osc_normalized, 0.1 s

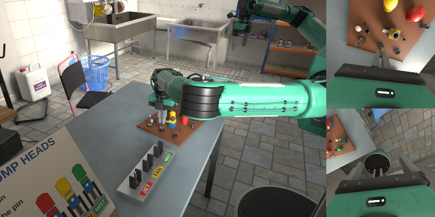R 549 -171 317, 0 0 -100, 0 -100 0, 110. L 605 376 70, 0 -1 -100, -96 -29 1, 7. Camera 30 1045 642, 56 -66 -50, -75 -66 3

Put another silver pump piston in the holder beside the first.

[0.000, -0.001, 0.000, 0.000, 0.000, 0.000, -1.00, -0.053, 0.093, 0.075, 0.000, 0.000, 0.000, 0.92]
